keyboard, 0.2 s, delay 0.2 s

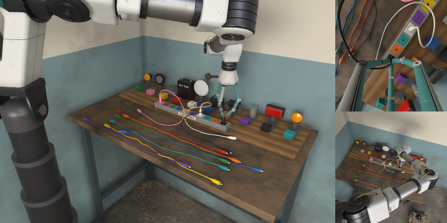R 239 525 995, 0 100 0, 57 1 82, 7, tips 0 -10 200, 8 5 200, -9 5 199. Base. Camera 608, -1 46 89, 100 1 0

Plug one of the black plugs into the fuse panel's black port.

> x7 index 0 1 -1 middle 0 0 -1
